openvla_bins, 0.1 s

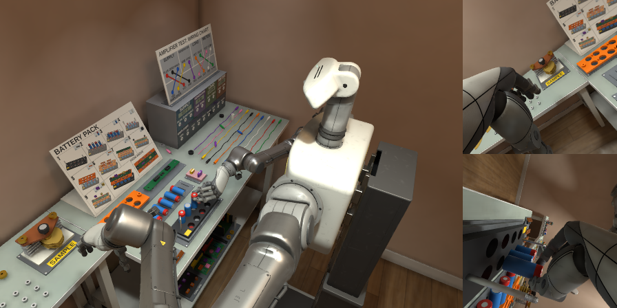R -136 158 1283, -93 34 15, 8 59 -81, 8, tips 16 34 134, 17 69 135, 7 48 67, -11 46 60. L -315 265 874, -6 78 62, 89 33 -33, 104, tips 9 10 133, 25 -112 135, 7 -113 135, -11 -113 131. Base. Camera 1013, 5 -78 -62

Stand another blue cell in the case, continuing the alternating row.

127 129 128 131 129 127 0 128 128 128 128 128 128 128 128 128 128 128 128 128 128 128 128 128 128 255 128 128 128 128 128 128 128 128 128 128 128 128 128 128 128
